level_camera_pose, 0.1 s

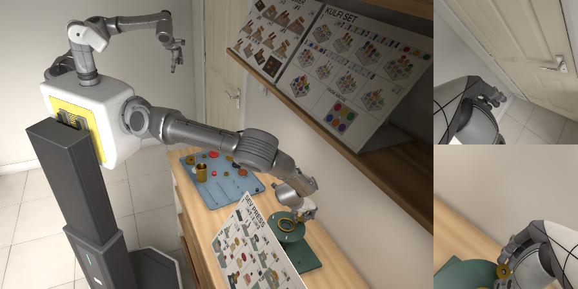R 349 965 806, 0 100 0, 93 0 38, 21, tips 15 31 135, 26 69 135, 7 67 137, -11 43 71. L -206 595 1514, 0 100 0, -16 0 -99, 104, tips 9 10 133, 25 -112 135, 6 -113 135, -11 -113 131. Base. Camera 1083, 0 59 81, 100 -1 0
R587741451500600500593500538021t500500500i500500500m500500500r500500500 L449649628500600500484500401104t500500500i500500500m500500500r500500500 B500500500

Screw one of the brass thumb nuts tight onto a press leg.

R587742451500600500594500533004t501517495i498491498m499491495r500500497 L449649629
